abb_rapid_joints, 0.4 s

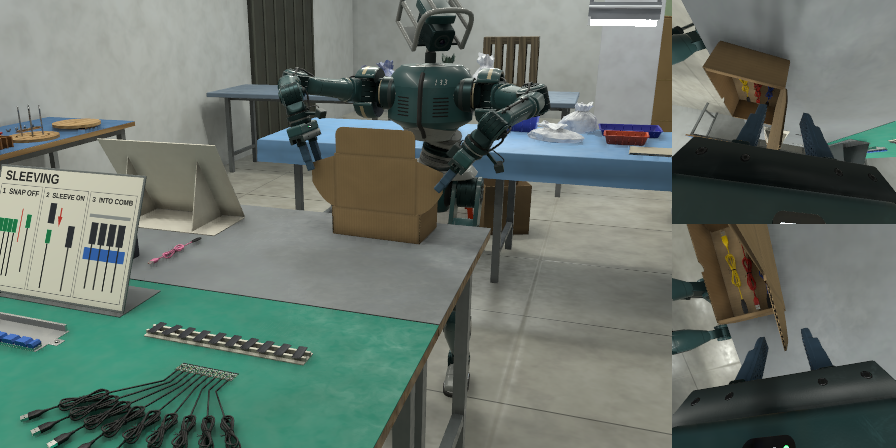R joints 103 33 -104 62 -61 81 -61, 591 -192 1008, 0 32 -95, 100 -4 -1, 47. L joints 96 33 -107 50 140 -77 -82, 607 189 979, -3 -61 -79, 100 -2 -2, 48. Torso joints 374. Base. Camera 2332 595 1436, -88 -37 -31, -38 93 -2
T_ROB_R: MoveAbsJ [102.8,32.7,-103.8,61.7,-60.6,80.6,-61.2], vmax, fine, tool0;
T_ROB_R: g_MoveTo 47.5;
T_ROB_L: MoveAbsJ [96.5,32.7,-106.7,50.4,140.2,-76.5,-81.7], vmax, fine, tool0;
T_ROB_L: g_MoveTo 47.5;
Set_torso [374.0];
Set_base [0.0,0.0,0.0];

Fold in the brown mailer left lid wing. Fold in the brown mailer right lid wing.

T_ROB_R: MoveAbsJ [102.4,32.6,-103.8,61.8,-60.8,80.1,-61.2], vmax, fine, tool0;
T_ROB_R: g_MoveTo 7.5;
T_ROB_L: MoveAbsJ [96.0,32.5,-106.6,50.5,140.0,-76.0,-81.7], vmax, fine, tool0;
T_ROB_L: g_MoveTo 7.5;
Set_base [0.1,0.1,0.0];
